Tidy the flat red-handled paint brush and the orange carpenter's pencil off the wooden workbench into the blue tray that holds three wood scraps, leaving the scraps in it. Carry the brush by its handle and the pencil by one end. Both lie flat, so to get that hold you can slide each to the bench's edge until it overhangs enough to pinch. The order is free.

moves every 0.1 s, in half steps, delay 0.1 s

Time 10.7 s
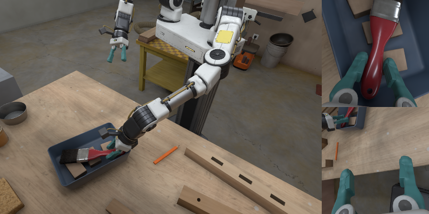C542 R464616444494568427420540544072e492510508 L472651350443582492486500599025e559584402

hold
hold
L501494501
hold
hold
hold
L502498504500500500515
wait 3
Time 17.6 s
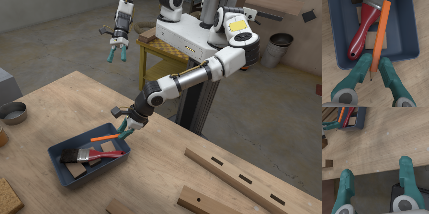C542 R464616444493568427420540544072e492510508 L478639361448584486474500596011e575566396

L460500501499510501500
L483500500
L496500502500502500500
hold
hold
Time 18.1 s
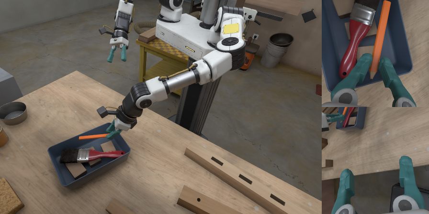C542 R464616444494568427420540544072e492510508 L470640361446584490480500598011e566571397

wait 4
L503498500
hold
hold
hold
L500510503
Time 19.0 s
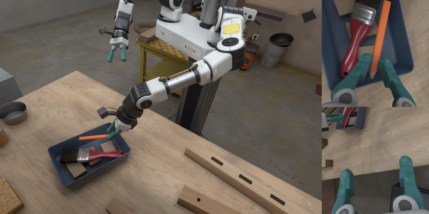C542 R464616444494568427420540544072e492510508 L471640360446584490480500598011e566572397

L500524503
L500542503499500501500
L500552500
L501546501
L501532501
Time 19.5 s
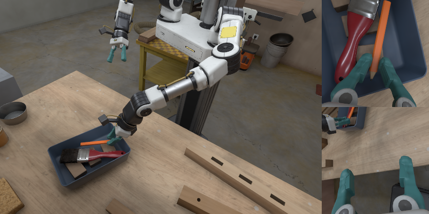C542 R464616444494568427420540544072e492510508 L470649360446583489481500598011e564576398

L503516503
hold
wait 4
L500496503
L499496501
hold
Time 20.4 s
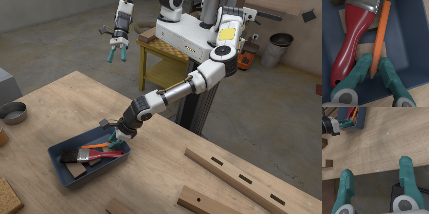C542 R464616444494568427420540544072e492510508 L471652360446583489480500598011e563579399

L500498503
hold
hold
L501496501500500500508
hold
hold
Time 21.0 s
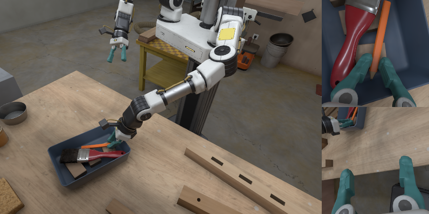C542 R464616444494568427420540544072e492510508 L470652360446583489480500598011e563579399

L502498504
L502496504
L500486503
L501470501
L503446503
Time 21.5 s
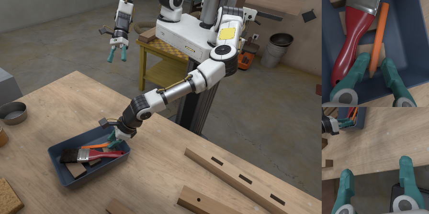C542 R464616444494568427420540544072e492510508 L470651360446583489480500598019e563579399

L507426504499500501500
L527412501499500504500
L550410500499500510540
L575424499498500517540
L590438497498500520540
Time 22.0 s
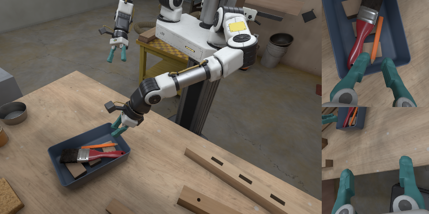C542 R464616444494568427420541544072e492510508 L477632360442581488480500598019e574567396

L590452497496500518540
L579460498498500517540
L555472500499502513521
L535480500499502507500
L518490501499500504500
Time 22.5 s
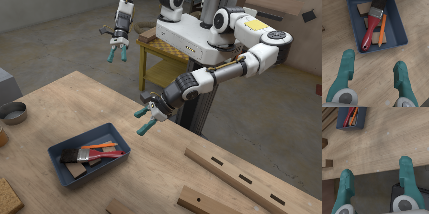C542 R464616444494568427420540544072e492510508 L495622359432572486480500598062e599563398

hold
hold
hold
hold
hold
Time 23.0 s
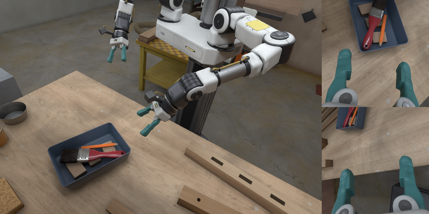C542 R464616444494568427420540544072e492510508 L497621359431570485480500598072e602564399

hold
hold
hold
hold
hold
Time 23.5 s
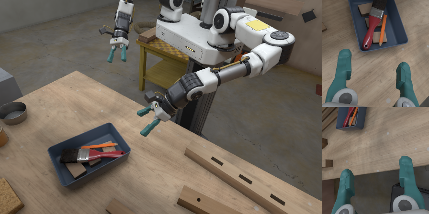C542 R464616444494568427420540544072e492510508 L497621359431570485480500598072e602564399

done
